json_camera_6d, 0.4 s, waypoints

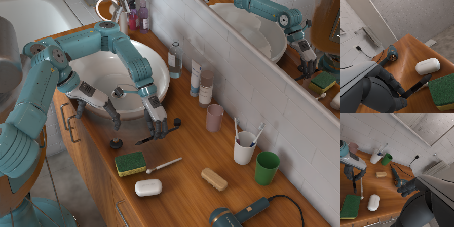R -205 17 1240, -2 70 71, 96 20 -18, 96, tips 15 -12 123, 21 106 124, 4 106 125. L -51 71 1466, -3 83 56, -64 -45 62, 6, tips 15 -36 124, 21 -56 125, 5 -57 125. Camera 1190, 2 -70 -71
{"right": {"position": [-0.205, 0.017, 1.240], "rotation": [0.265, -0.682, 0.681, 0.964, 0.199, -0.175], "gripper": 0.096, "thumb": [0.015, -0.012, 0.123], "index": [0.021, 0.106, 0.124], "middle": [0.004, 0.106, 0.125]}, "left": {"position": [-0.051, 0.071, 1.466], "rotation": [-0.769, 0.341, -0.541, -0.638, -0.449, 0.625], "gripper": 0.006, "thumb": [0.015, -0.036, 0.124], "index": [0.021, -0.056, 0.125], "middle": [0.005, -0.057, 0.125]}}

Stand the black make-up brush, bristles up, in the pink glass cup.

{"right": {"position": [-0.205, 0.017, 1.240], "rotation": [0.265, -0.682, 0.681, 0.964, 0.199, -0.175], "gripper": 0.096, "thumb": [0.015, -0.012, 0.123], "index": [0.021, 0.106, 0.124], "middle": [0.004, 0.106, 0.125]}, "left": {"position": [0.010, 0.032, 1.434], "rotation": [-0.503, 0.279, -0.818, -0.863, -0.118, 0.491], "gripper": 0.000, "thumb": [0.016, -0.050, 0.120], "index": [0.020, -0.047, 0.122], "middle": [0.005, -0.054, 0.123]}}
